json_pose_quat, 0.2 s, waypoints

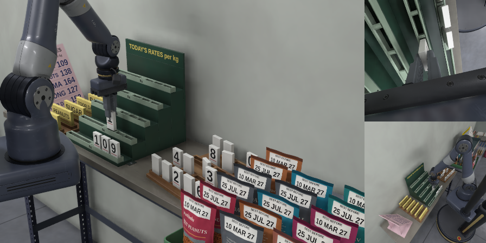R 342 176 131, 0 1 -100, -96 -29 0, 11. Base. Camera -165 -1448 762, 40 84 -37, 90 -43 -2
{"arm": {"position": [0.342, 0.176, 0.131], "rotation": [0.002, -0.802, 0.597, 0.003], "gripper": 0.011}, "base": [0.000, 0.000, 0.000]}

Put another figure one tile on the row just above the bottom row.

{"arm": {"position": [0.343, 0.177, 0.126], "rotation": [0.003, -0.802, 0.597, 0.002], "gripper": 0.000}}
